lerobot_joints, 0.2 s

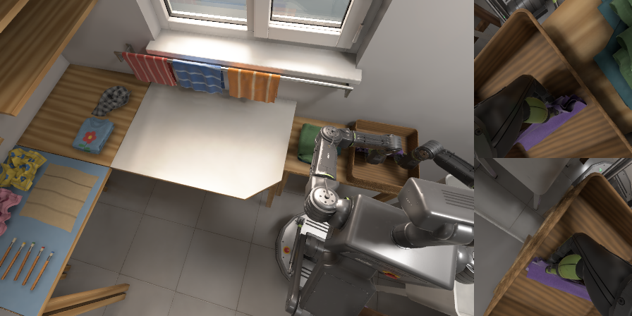R joints 76 33 -97 85 74 -69 -133, 556 -159 725, 70 12 -71, -70 -11 -71, 0, tips 14 40 126, 20 54 127, 3 51 127, -13 47 122, -28 49 109. L joints 73 10 -95 79 68 -78 -99, 517 15 724, 69 11 -71, 70 12 70, 0, tips 10 -42 124, 19 -53 126, 2 -52 127, -13 -48 121, -27 -49 109. Torso joints 330. Base. Camera -198 360 1887, 33 22 -92, 41 -91 -7
{"right_j1.pos": 76.2, "right_j2.pos": 32.5, "right_j3.pos": -97.0, "right_j4.pos": 84.8, "right_j5.pos": 73.6, "right_j6.pos": -68.8, "right_j7.pos": -133.2, "right_grip.pos": 0, "right_thumb_x.pos": 14.4, "right_thumb_y.pos": 40.2, "right_thumb_z.pos": 126.1, "right_index_x.pos": 20.1, "right_index_y.pos": 54.1, "right_index_z.pos": 126.7, "right_middle_x.pos": 3.0, "right_middle_y.pos": 51.2, "right_middle_z.pos": 126.9, "right_ring_x.pos": -12.5, "right_ring_y.pos": 47.0, "right_ring_z.pos": 122.0, "right_little_x.pos": -27.8, "right_little_y.pos": 49.0, "right_little_z.pos": 109.3, "left_j1.pos": 73.5, "left_j2.pos": 10.2, "left_j3.pos": -95.0, "left_j4.pos": 78.6, "left_j5.pos": 67.8, "left_j6.pos": -77.6, "left_j7.pos": -98.5, "left_grip.pos": 0, "left_thumb_x.pos": 10.3, "left_thumb_y.pos": -42.2, "left_thumb_z.pos": 124.5, "left_index_x.pos": 18.9, "left_index_y.pos": -53.3, "left_index_z.pos": 126.3, "left_middle_x.pos": 1.9, "left_middle_y.pos": -52.4, "left_middle_z.pos": 127.4, "left_ring_x.pos": -12.8, "left_ring_y.pos": -47.8, "left_ring_z.pos": 121.5, "left_little_x.pos": -27.4, "left_little_y.pos": -49.1, "left_little_z.pos": 109.0, "t1.pos": 330.4, "forward.pos": 0.0, "left.pos": 0.0, "turn_left.pos": 0.0}

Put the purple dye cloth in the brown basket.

{"right_j1.pos": 75.7, "right_j2.pos": 32.5, "right_j3.pos": -97.1, "right_j4.pos": 84.8, "right_j5.pos": 73.6, "right_j6.pos": -68.7, "right_j7.pos": -133.1, "right_grip.pos": 0, "right_thumb_x.pos": 18.3, "right_thumb_y.pos": 73.1, "right_thumb_z.pos": 112.3, "right_index_x.pos": 19.1, "right_index_y.pos": 33.3, "right_index_z.pos": 118.3, "right_middle_x.pos": 4.6, "right_middle_y.pos": 41.1, "right_middle_z.pos": 121.7, "right_ring_x.pos": -12.5, "right_ring_y.pos": 47.6, "right_ring_z.pos": 122.1, "right_little_x.pos": -27.7, "right_little_y.pos": 49.6, "right_little_z.pos": 109.3, "left_j1.pos": 73.1, "left_j2.pos": 10.2, "left_j3.pos": -95.0, "left_j4.pos": 78.6, "left_j5.pos": 68.0, "left_j6.pos": -77.7, "left_j7.pos": -98.5, "left_grip.pos": 0, "left_thumb_x.pos": 17.9, "left_thumb_y.pos": -69.6, "left_thumb_z.pos": 112.0, "left_index_x.pos": 19.4, "left_index_y.pos": -36.7, "left_index_z.pos": 119.2, "left_middle_x.pos": 4.3, "left_middle_y.pos": -40.9, "left_middle_z.pos": 121.3, "left_ring_x.pos": -12.6, "left_ring_y.pos": -47.1, "left_ring_z.pos": 121.2, "left_little_x.pos": -27.3, "left_little_y.pos": -49.6, "left_little_z.pos": 108.7, "t1.pos": 330.4, "forward.pos": 0.1, "left.pos": 0.0, "turn_left.pos": 0.0}
